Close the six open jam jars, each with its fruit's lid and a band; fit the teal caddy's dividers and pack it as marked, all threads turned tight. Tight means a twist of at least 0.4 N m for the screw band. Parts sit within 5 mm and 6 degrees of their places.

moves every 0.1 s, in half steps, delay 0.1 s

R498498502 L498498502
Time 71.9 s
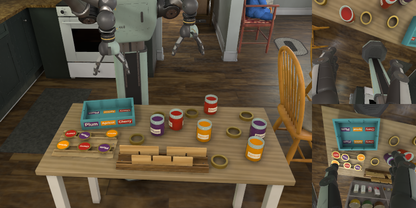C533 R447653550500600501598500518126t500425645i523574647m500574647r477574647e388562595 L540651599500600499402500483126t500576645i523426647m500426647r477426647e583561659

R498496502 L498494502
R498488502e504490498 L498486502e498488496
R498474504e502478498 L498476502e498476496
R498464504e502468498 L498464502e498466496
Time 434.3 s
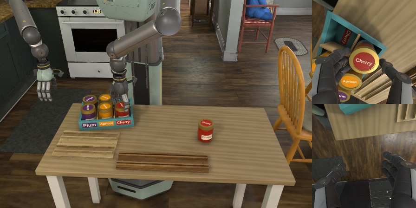C533 R362694572500600500489500401091t500445645i523554646m500553647r477554647e326583624 L455701552498600503554503416078t500548645i523456647m500452647r477457647e512588526

L502486500t500499500m500502500
L502472500t500499500i500499500m500500499r500499500
L514466497500502500500t500502500i500496500m500498500r500497500
L533464492500504500500m500497500
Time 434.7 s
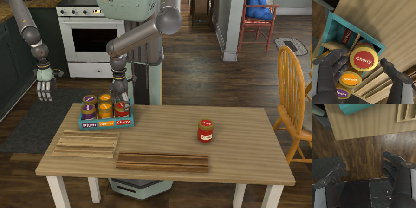C533 R362694572500600500489500401091t500445645i523554646m500553647r477554647e326583624 L455699552498600503554503416080t500550645i523452647m500452647r477452647e513587526

L559474479500510500500
L584486471500514500500i500499500
L596494467500514500500e594474507
L596496467500516500500e591474513
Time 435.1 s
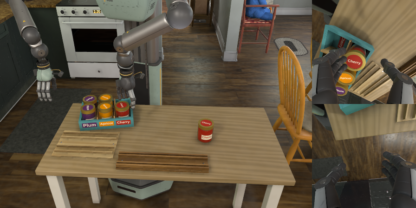C533 R361694572500600500489500401091t500445645i523554646m500553647r477554647e326583624 L466693548498600503549503413085t500552645i523449647m500449647r477449647e526581525

L596498465500516500500e601488524
L594498467502516500500e604500534
L594498467500516500500
L594500467500516500500
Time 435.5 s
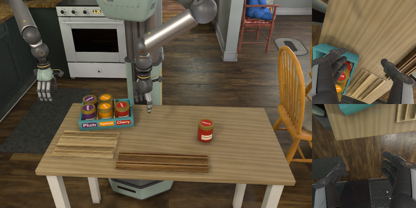C533 R362694572500600500489500401091t500445645i523554646m500553647r477554647e326583624 L487693540498600503538504407085t500552645i523449647m500449647r477449647e548578530

L594500467500516500500e583504549
L594498465500516500500
L598498465500516500500
L594498465498516500500
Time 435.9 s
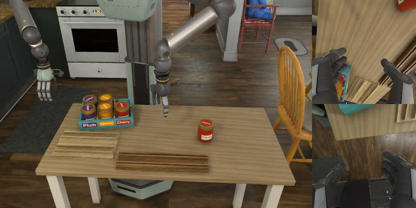C533 R362694572500600500489500401091t500445645i523554646m500553647r477554647e326583624 L508693532499600504526504404085t500552645i523449647m500449647r477449647e568577541

L594498465498516500500
L592498467500516500500
L594498465500516498500
L594498465500516498500
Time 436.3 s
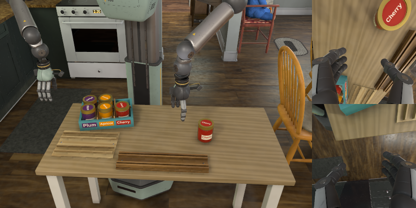C533 R362694572500600500489500401091t500445645i523554646m500553647r477554647e326583624 L529693524499600504514504401085t500552645i523449647m500449647r477449647e581576552

L592498467500514500500
L588498469500514500500
L567498476498512500500
L543498486498508500500
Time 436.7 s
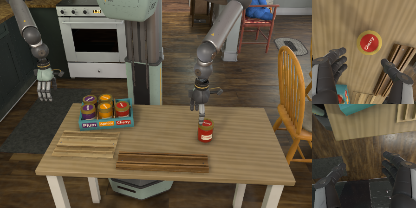C533 R362694572500600500489500401091t500445645i523554646m500553647r477554647e326583624 L550693516500600504503504400085t500552645i523449647m500449647r477449647e587575559

L522498495
hold
hold
hold
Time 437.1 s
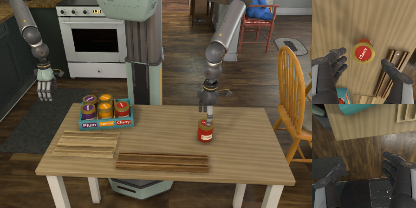C533 R362694572500600500489500401091t500445645i523554646m500553647r477554647e326583624 L556693514499600503499503400085t500552645i523449647m500449647r477449647e588575561

hold
hold
L498498504
hold
L498498502
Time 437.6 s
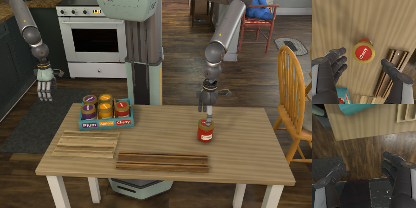C533 R362694572500600500489500401091t500445645i523554646m500553647r477554647e326583624 L556693514500600503500503400085t500552645i523449647m500449647r477449647e588575561

hold
hold
L502508504
L504520504
L504536504
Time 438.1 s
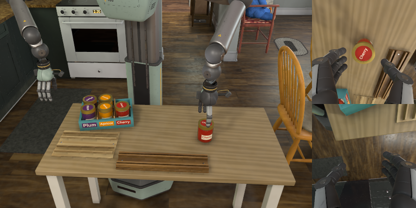C533 R362694572500600500489500401091t500445645i523554646m500553647r477554647e326583624 L556694514500600503500503400085t500552645i523449647m500449647r477449647e588575561

L502544504t500498500i500501500m500501500r500502500
L502536504t500494500i500505500m500505500r500505500
L500522502t500491500i500508500m500508500r500509500
Lt500489500i500511500m500510500r500511500
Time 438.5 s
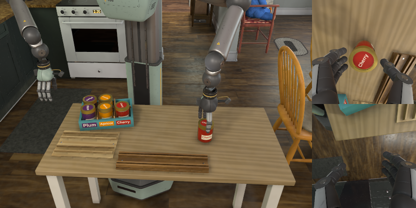C533 R362694572500600500489500401091t500445645i523554646m500553647r477554647e326583624 L556702514500600503500503400080t500549645i523451647m500452647r477452647e585578558

L500500504i500511500m500511500r500511500
Lt500494500i500512500m500502500r500512500
Lt500507500i500512500m500499500r500511500
Lt500490499i500506499m500509499r500506499
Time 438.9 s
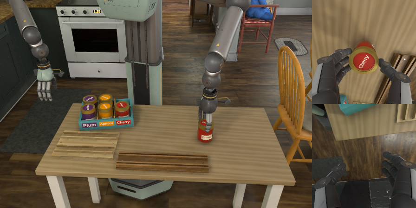C533 R362694572500600500489500401091t500445645i523554646m500553647r477554647e326583624 L556703515500600503499503400068t500543645i523464647m500457647r477464647e585578557

Lt500474495i500510498m500517498r500512498
L500492500t500460489i500514496m500522496r500516496
L500484500t500463489i500515496
L498470502t500462488i500519495m500524495r500520495
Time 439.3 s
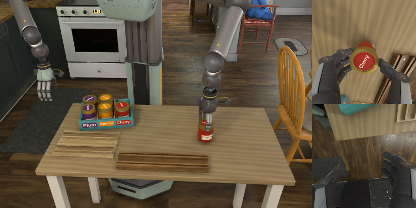C533 R362694572500600500489500401091t500445645i523554646m500553647r477554647e326583624 L557703515500600503500503400064t500541645i523466646m500459647r477466647e585578557

L498460504
L498460504m500525496
L498472502
L498486502
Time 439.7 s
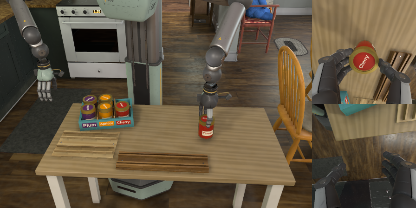C533 R362694572500600500489500401091t500445645i523554646m500553647r477554647e326583624 L557696515500600503500503400064t500541645i523466646m500459647r477466647e587576560

hold
hold
hold
hold
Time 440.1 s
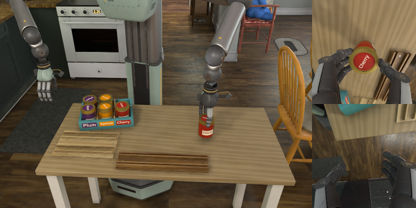C533 R362694572500600500489500401091t500445645i523554646m500553647r477554647e326583624 L557696514500600503500503400064t500541645i523466646m500459647r477466647e587576560

L498480504
L496466506500502498500
L481448513500504498500
L465436524500506500500
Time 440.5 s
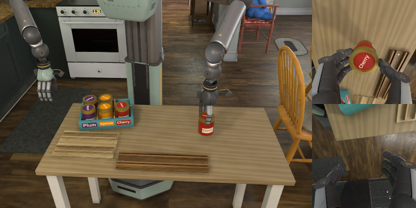C533 R362694572500600500489500401091t500445645i523554646m500553647r477554647e326583624 L556692515500600503499503400064t500541645i523466646m500459647r477466647e588575561

L442440535500508500500
L423454546500512500500
L413466549500514500500
L411474553500514500500
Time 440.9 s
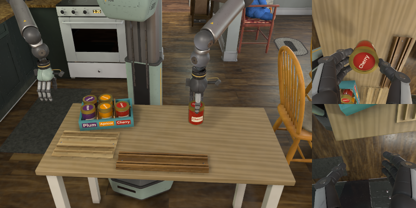C533 R362694572500600500489500401091t500445645i523554646m500553647r477554647e326583624 L542681523500600503491503400064t500541645i523466646m500459647r477466647e590574564

L411480553502514500500
L411480553502516500500
L413478551500516500500e457492446
L411478553500514500500
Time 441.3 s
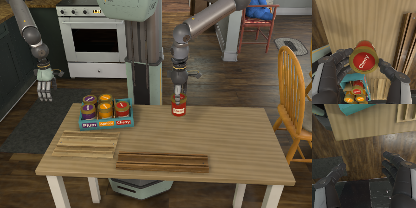C533 R362694572500600500489500401091t500445645i523554646m500553647r477554647e326583624 L523677534501600503480504402064t500541645i523466646m500459647r477466647e584574556

L411478553500514500500
L411480553500514500500
Re500500498 L411480553500514500500e415498435
L413478553500514500500e405492435
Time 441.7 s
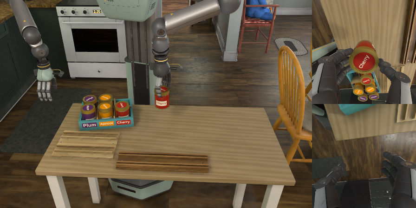C533 R362694572500600500489500401091t500445645i523554646m500553647r477554647e326583624 L503674545502600503470503405064t500541645i523466646m500459647r477466647e571573543

L413478551500514502500e393480440
L411480553502516500500e375478443
L413480551500514500500e372484455
L413478551500514500500e370474467
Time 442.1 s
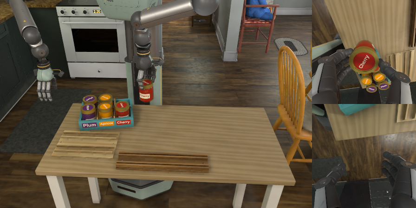C533 R362694572500600500489500401091t500445645i523554646m500553647r477554647e326583624 L483670556502600503459504409064t500541645i523466646m500459647r477466647e546570529

L413480551500514500500e367464477
L413484551500514500500e370476489
L415502549500514502500e382502499
L423526546500514502500e395528506
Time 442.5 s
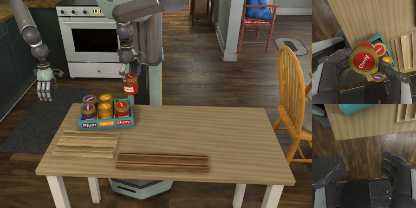C533 R362694572500600500489500401091t500445645i523554646m500553647r477554647e326583624 L463668567502600503450504414064t500541645i523466646m500459647r477466647e516565524

Re502504496 L448550533502510500500e425546510
L469562520502506500500e453550509
L490550507
L500530504
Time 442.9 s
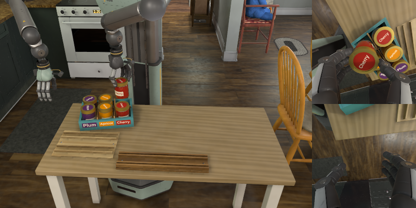C533 R361694572500600500489500401091t500445645i523554646m500553647r477554647e326583624 L452679574503600503444505417064t500541645i523466646m500459647r477466646e498574526

L504512502
hold
hold
hold
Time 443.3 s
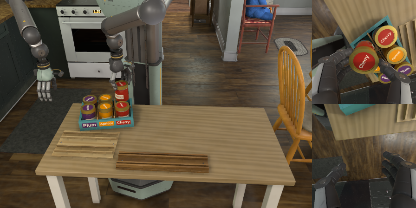C533 R362694572500600500489500401091t500445645i523554646m500553647r477554647e326583624 L453683574503600503444504417064t500541645i523466646m500459647r477466646e497578527

hold
hold
L506496500
L506496500
hold
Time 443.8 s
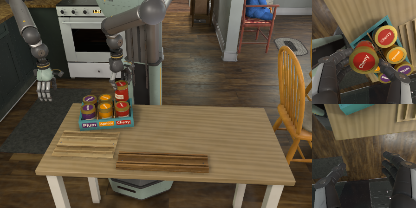C533 R362694572500600500489500401091t500445645i523554646m500553647r477554647e326583624 L453683573503600503444504417064t500541645i523466646m500459647r477466646e498578526

hold
L500504502
L498514502
L500526502
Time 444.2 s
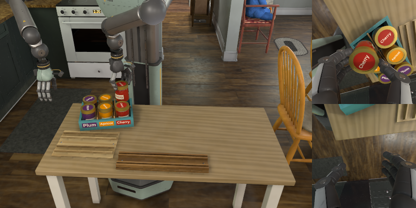C533 R362694572500600500489500401091t500445645i523554646m500553647r477554647e326583624 L453683573502600503444504417064t500541645i523466646m500459647r477466646e498578526

L502534502
L504544502
L502550502
L502544502
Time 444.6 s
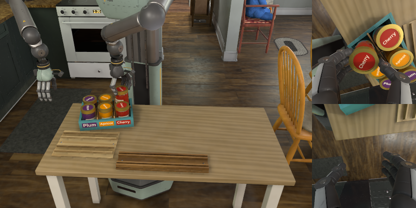C533 R362694572500600500489500401091t500445645i523554646m500553647r477554647e326583624 L452692574503600503444504417064t500541645i523466646m500459647r477466646e497584527

L502532502
L502520500
L502514502t500471493i500514497m500519497r500515497
Lt500490499i500505500m500506500r500505500
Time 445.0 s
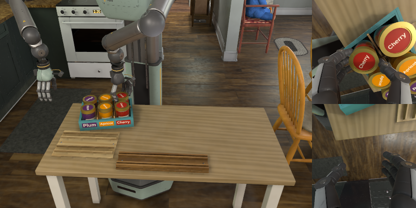C533 R362694572500600500489500401091t500445645i523554646m500553647r477554647e326583624 L452700573503600503444504417064t500541645i523466646m500459647r477466646e497591529

Lt500501500i500499500m500499500r500499500
hold
L502496500i500499500m500499500r500499500
Lt500500499
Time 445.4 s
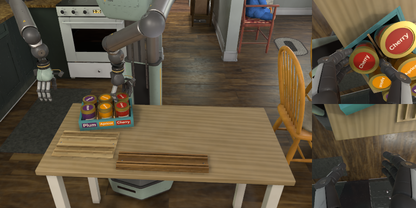C533 R362694572500600500489500401091t500445645i523554646m500553647r477554647e326583624 L452701574503600503444504417068t500544645i523464647m500458647r477464647e497591529

Lt500502500i500497500m500497500r500497500
Lt500506500i500491500m500493500r500491500
Lt500508500i500487499m500492499r500487499
Lt500505501i500491500m500495500r500491500
Lt500502500m500499500
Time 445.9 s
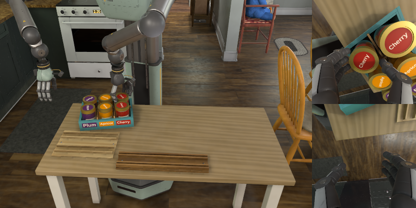C533 R362694572500600500489500401091t500445645i523554646m500553647r477554647e326583624 L452701574503600503444504417078t500548645i523457647m500452647r477457647e497591529

L504488502m500502500r500499500
L504476502i500499500m500501500r500499500
L510456503t500504500i500496500m500497500r500496500e507466490
L522440503t500505500i500495500m500496500r500495500e515454487
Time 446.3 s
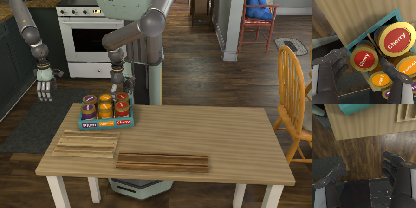C533 R362694572500600500489500401091t500445645i523554646m500553647r477554647e326583624 L452699574503600503444504417081t500550645i523452647m500451647r477452647e497589528

L534430506e525448485
L544430508
L540446506
L530464506
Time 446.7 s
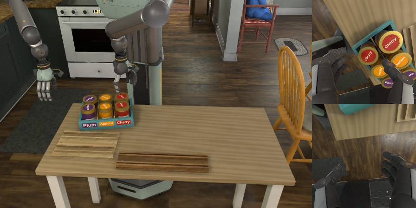C533 R362694572500600500489500401091t500445645i523554646m500553647r477554647e326583624 L459685575502600503444504417088t500554645i523448647m500448647r477448647e502579526

L516482503
L506494502500500500500
hold
hold
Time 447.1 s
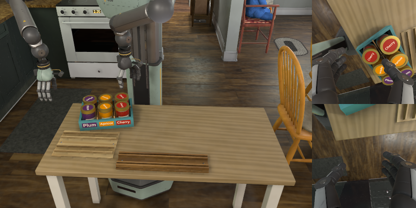C533 R362694572500600500489500401091t500445645i523554646m500553647r477554647e326583624 L462680575502600503444504417089t500554645i523447647m500447647r477448647e505576525

hold
hold
hold
L502500502
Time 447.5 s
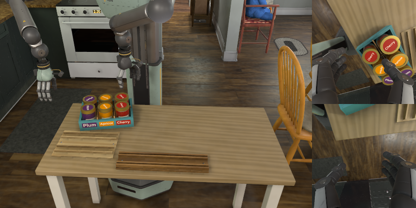C533 R362694572500600500489500401091t500445645i523554646m500553647r477554647e326583624 L462680575502600503444504417089t500554645i523447647m500447647r477448647e505576525

hold
hold
hold
hold
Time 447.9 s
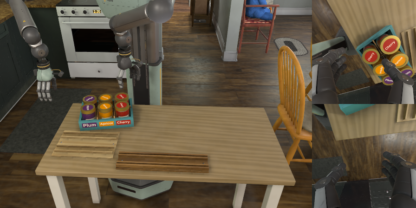C533 R362694572500600500489500401091t500445645i523554646m500553647r477554647e326583624 L462680575502600503444504417089t500554645i523447647m500447647r477448647e505576525

done
